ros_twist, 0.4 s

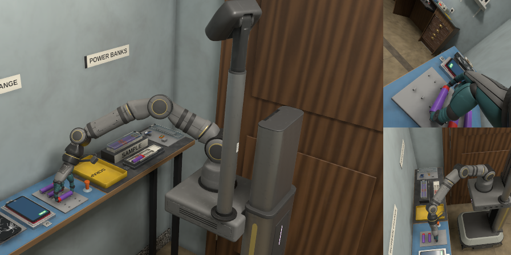R 478 388 25, 0 0 -100, 0 100 0, 40, tips 13 3 105, 13 75 106, 6 37 58. Base. Camera -626 1266 953, 49 -76 -43, -83 -56 5

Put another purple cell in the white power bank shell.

twist: {linear: {x: -0.007, y: -0.068, z: 0.088}, angular: {x: 0.02, y: 0.00, z: 0.00}}
gripper: {position: 0.025}
thumb: {thumb_x: 0.000, thumb_y: 0.000, thumb_z: 0.000}
index: {index_x: 0.000, index_y: 0.000, index_z: 0.000}
middle: {middle_x: 0.000, middle_y: 0.000, middle_z: -0.004}
cmd_vel: {linear: {x: 0.000, y: 0.000}, angular: {z: 0.000}}
